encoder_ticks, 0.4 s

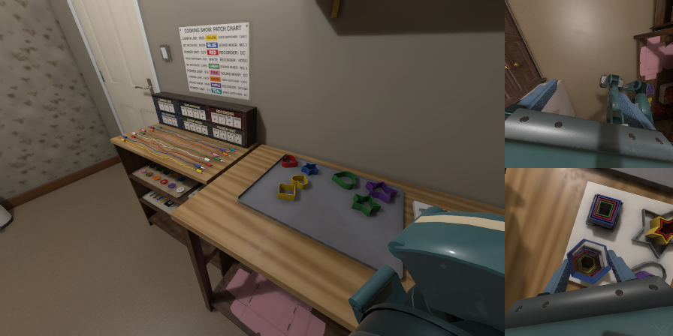R joints 92 132 -94 60 -71 101 -128, -24 -698 84, 22 32 -92, 83 -55 1, 65. L joints 8 113 13 105 118 -103 19, 332 434 296, 0 0 -100, 0 -100 0, 110. Torso joints 324. Base. Head -32 33. Camera 105 -47 473, 71 -44 -55, -53 -85 0
3089,3548,975,2726,1238,3193,595,65,2137,3336,2194,3239,3394,876,2265,110,324,0,0,2048,1684,2424

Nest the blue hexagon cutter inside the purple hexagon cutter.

3091,3550,966,2694,1234,3190,568,57,2137,3336,2194,3239,3394,876,2265,110,325,0,0,2048,1684,2424
